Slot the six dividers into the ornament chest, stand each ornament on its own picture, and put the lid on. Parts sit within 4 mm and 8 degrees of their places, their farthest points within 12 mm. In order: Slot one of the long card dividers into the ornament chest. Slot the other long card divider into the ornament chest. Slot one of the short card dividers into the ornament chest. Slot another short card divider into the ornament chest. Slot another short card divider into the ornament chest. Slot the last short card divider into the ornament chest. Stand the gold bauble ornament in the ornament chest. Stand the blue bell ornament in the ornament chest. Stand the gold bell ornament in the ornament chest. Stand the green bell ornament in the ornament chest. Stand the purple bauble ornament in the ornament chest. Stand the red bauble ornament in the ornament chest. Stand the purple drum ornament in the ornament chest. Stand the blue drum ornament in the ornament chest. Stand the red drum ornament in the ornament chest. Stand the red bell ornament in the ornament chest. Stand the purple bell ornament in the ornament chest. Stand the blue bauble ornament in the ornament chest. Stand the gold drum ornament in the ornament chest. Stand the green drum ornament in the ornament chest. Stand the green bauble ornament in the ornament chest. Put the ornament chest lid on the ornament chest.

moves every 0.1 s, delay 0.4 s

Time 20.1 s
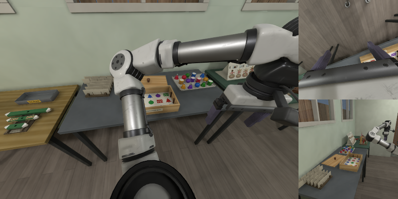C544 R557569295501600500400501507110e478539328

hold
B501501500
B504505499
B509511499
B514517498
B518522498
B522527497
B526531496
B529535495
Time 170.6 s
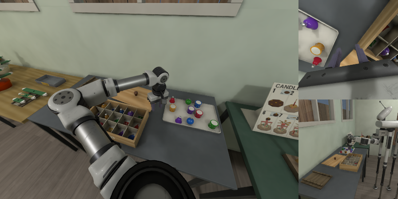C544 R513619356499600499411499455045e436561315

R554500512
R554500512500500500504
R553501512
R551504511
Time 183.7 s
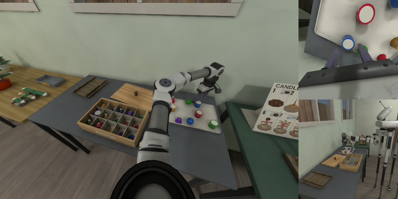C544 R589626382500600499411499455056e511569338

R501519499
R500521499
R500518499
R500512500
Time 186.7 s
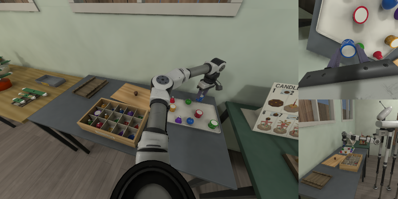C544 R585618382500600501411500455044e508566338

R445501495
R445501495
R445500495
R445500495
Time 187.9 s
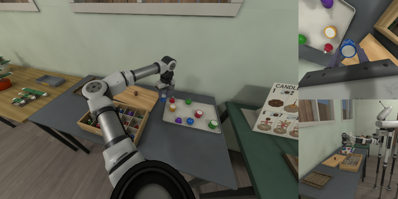C544 R517615376500600500410500456044e447563323

R445500496
R446500496
R446500495499501500500
R445500495
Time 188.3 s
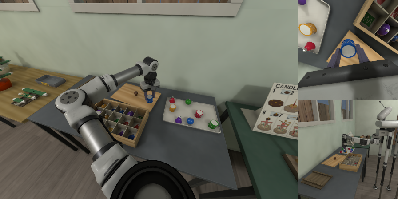C544 R491615374500600500410501457044e429564308

R445500495
R445500495
R445500495
R446501495
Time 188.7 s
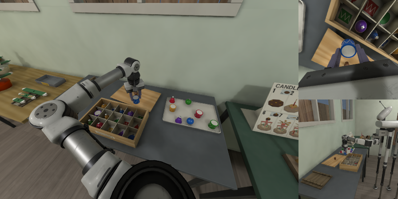C544 R471615372501600500409501458044e422565299

R449503495
R455505496500501500500
R469507497
R483508499500500501500
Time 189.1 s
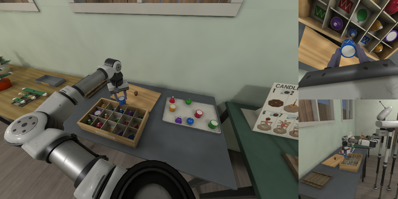C544 R448615370501600500409500458044e416566288

R493507500
R497505500
hold
hold
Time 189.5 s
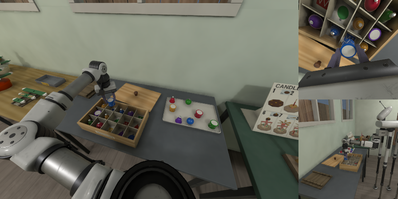C544 R432617369501600500409501459044e413568281

hold
R501509500
R502519500
R502530500
R501534500
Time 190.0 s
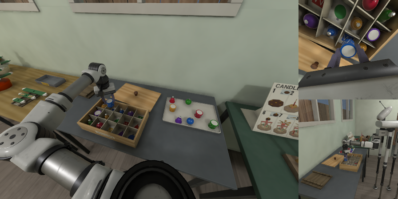C544 R430619369500600500409500459044e412569281

R500529499
R500520500
R500511500
R500506500
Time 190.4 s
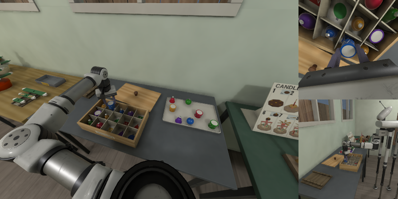C544 R431626369500600500409500458044e412572281

hold
R500501500
hold
hold
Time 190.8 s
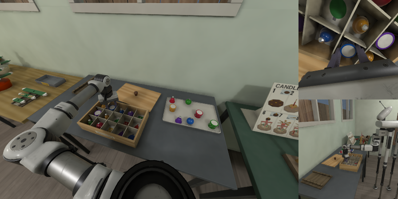C544 R431636369500600500409500458044e412577281

R500501500500500500503
hold
R500496500
R500488500e500499500
R500478500e501493502
R500470500
R508468500
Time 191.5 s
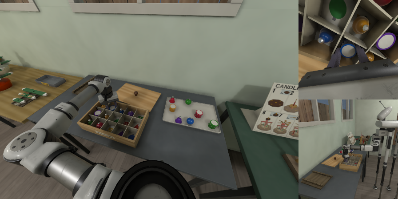C544 R431636369500600500409500458046e412577281

R523471499
R539482498
R550492498
R555498497500500500503
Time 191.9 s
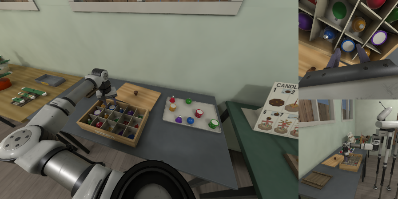C544 R431625369500600500409500458047e412573280

R557500497
R557500496500499499500
R557500497
R557500497
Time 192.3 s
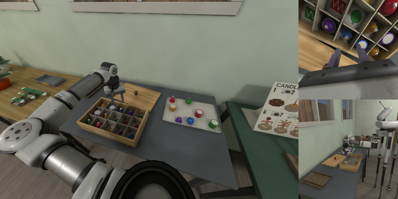C544 R448618368500600500409500459047e414568284

R558500497500500500500
R557500496500499500500
R557500496
R557500497
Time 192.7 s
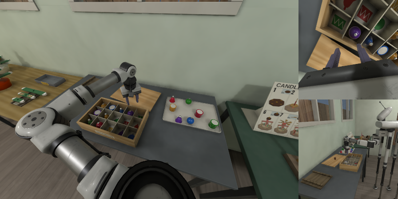C544 R472618366500600500409500458050e418567292

R557500497
R557500497500500500503
R557500497500499500500
R557500497
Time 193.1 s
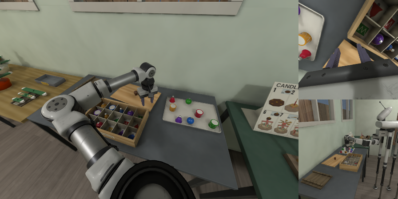C544 R499618364500600500410500457050e429564308

R557500496e538501529
R557500496
R557500497501499500500
R557501497
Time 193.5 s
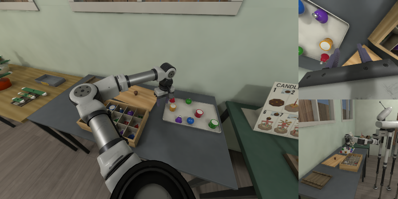C544 R520618363500600499410499456053e440563318

R557500497
R557500496500500499503
R557500496
R555503497
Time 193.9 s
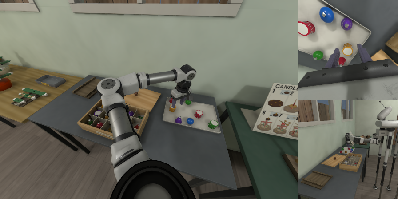C544 R544620361499600500411499455053e457564330

R551508497501500500500
R540512497
R523514499
R509512500
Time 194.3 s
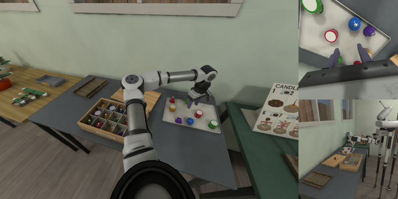C544 R568620360500600499411500455054e478564337

R503508500
R501504500
hold
hold
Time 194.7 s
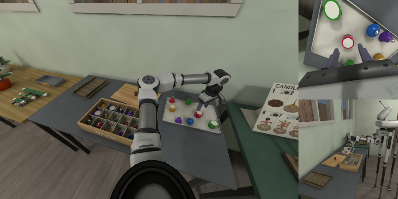C544 R583626359500600500411500455056e495567339

hold
hold
R499506500
R498513500500500500497
R499520500
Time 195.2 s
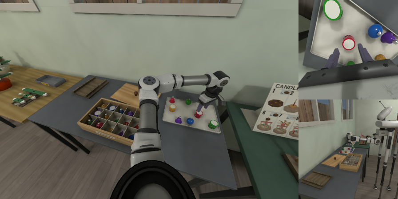C544 R583627359500600500411500455056e495567339

R500521499
R500517499
R500512500
R500508500
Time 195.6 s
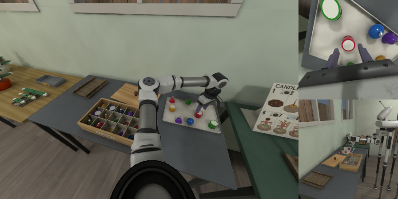C544 R583630359500600500411500455056e494569339

R500504500
hold
R500500500500500500497
hold
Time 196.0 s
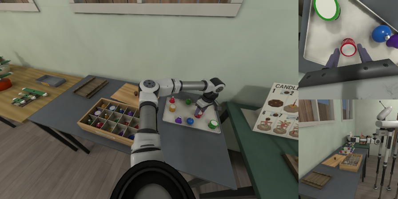C544 R583637359500600500411500455053e494572340

hold
hold
R500500500500500500497
hold
R500500500500500500497
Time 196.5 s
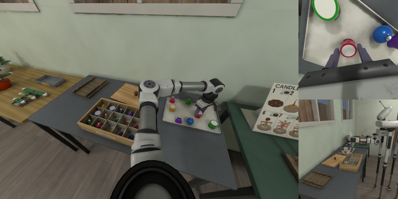C544 R583637359500600500411500455050e495573340

hold
R500500500500500500497
hold
hold
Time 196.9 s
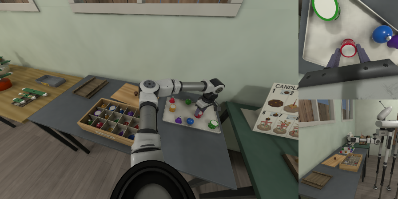C544 R583637359500600500411500455045e495573340

hold
R500491500
R500480500
R499465500
R497456499
R484456498
R469466496
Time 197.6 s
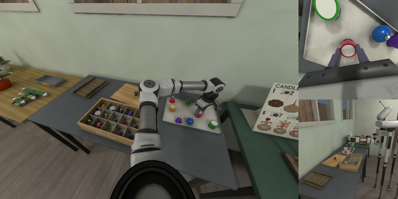C544 R583635359500600500411500455044e494572339

R455481494
R448493492
R446500492
R445501493
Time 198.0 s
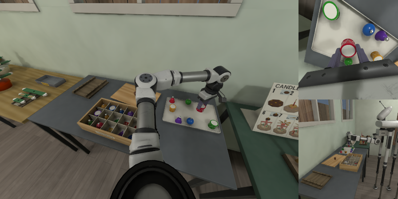C544 R578618358500600500411500455044e492564339

R445501492499500500500e448505481
R445500492e450505478
R446500492e452504475
R446500492e453505472
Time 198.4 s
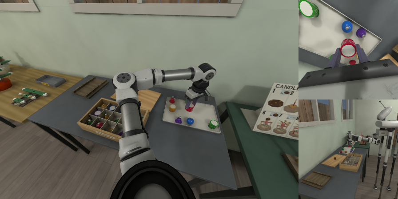C544 R557615355500600501411500455044e472561334

R445501492e455506469
R445500492e457503465
R446500492e460504463
R446500492
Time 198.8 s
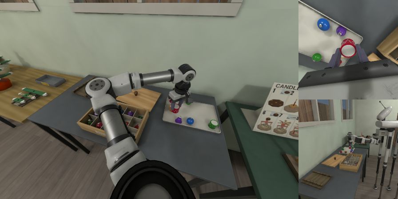C544 R534615352500600500411500455044e450562325

R446500492
R446500492499499500500
R446500492
R445500492
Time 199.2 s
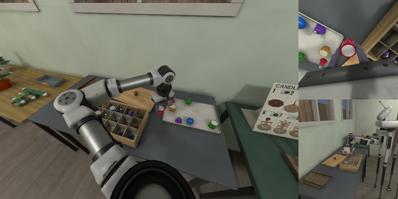C544 R511615349500600501411500455044e432564311

R445500492
R447500492
R450503493
R456506494
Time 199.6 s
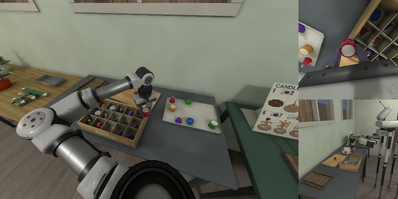C544 R488615345500600500411500454044e418567293

R469508496
R483508497
R493506499
R497504500
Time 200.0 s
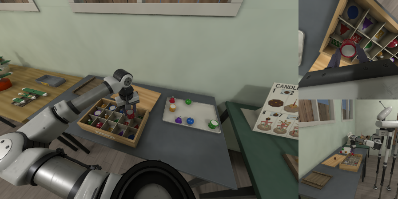C544 R466616342500600500411500454044e410570275

R499502500
R500501500
hold
hold
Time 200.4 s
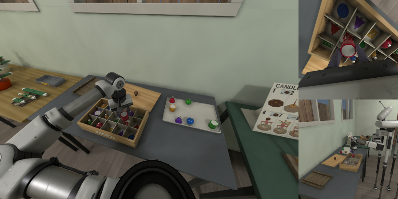C544 R459619341500600500411500454044e408572268

R500509499
R500519498
R500529498
R500534499
R500529500
